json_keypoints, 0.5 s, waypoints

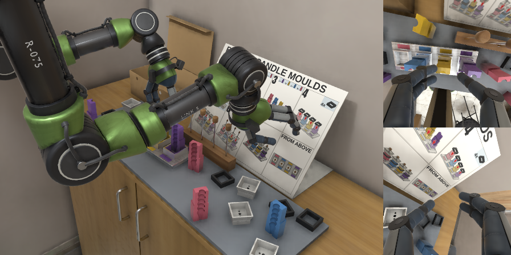R 579 -404 188, 68 -41 -62, 29 -62 73, 46, tips 0 -32 146, 12 31 147, -12 31 147. L 532 -59 139, 2 1 -100, -6 -100 -1, 38, tips 0 28 145, 12 -27 147, -12 -27 147. Base. Camera -136 -716 678, 65 54 -54, 65 -76 3
{"right": {"points": [498.3, -354.9, 261.8, 569.8, -383.1, 163.9, 589.1, -424.0, 212.1], "thumb": [0.0, -32.4, 145.9], "index": [11.5, 30.5, 146.7], "middle": [-11.5, 31.2, 146.8]}, "left": {"points": [529.6, -61.0, 259.1, 530.3, -88.2, 138.8, 533.9, -30.7, 139.6], "thumb": [0.0, 27.9, 145.1], "index": [11.5, -26.7, 146.6], "middle": [-11.5, -26.8, 146.6]}, "base": [0.0, 0.0, 0.000]}

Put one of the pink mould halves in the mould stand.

{"right": {"points": [498.4, -355.5, 261.5, 569.9, -383.8, 163.7, 589.1, -424.6, 211.6], "index": [11.5, 30.6, 146.7], "middle": [-11.5, 31.2, 146.7]}, "left": {"points": [511.8, -183.8, 260.0, 515.5, -213.2, 140.0, 509.4, -154.2, 140.0], "thumb": [0.0, 28.1, 145.1], "index": [11.5, -26.8, 146.5], "middle": [-11.5, -26.9, 146.5]}}
